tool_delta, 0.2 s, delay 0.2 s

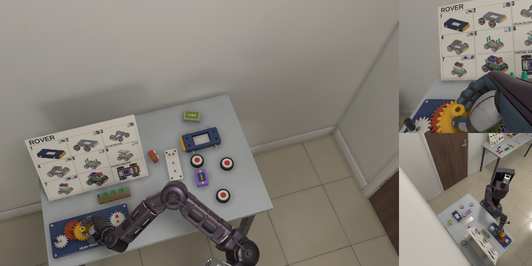R -405 1556 467, -74 66 -8, -10 0 99, 16, tips 12 21 105, 20 51 106, 5 50 105, -8 36 47, -18 36 43. Base. Camera 1646, 2 87 50, 100 -2 0

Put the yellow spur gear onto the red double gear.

R492499506501500501485t502510498i499492498m500498499r500500500l500500500 B500500500
